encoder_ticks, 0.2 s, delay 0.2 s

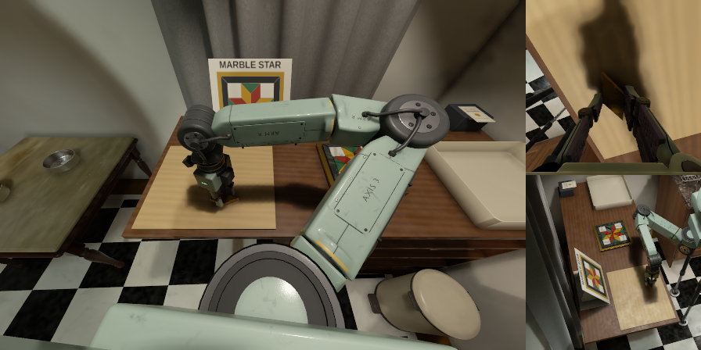R joints 42 106 -78 138 -70 86 23, 493 155 846, 0 0 -100, 96 -28 0, 34. Torso joints 580. Base. Camera 231 7 1302, 61 6 -79, 10 -100 0
2531,3256,1163,3621,1248,3025,2311,34,580,0,0,2048

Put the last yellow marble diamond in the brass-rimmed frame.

2535,3269,1203,3606,1287,3046,2303,0,580,0,0,2048
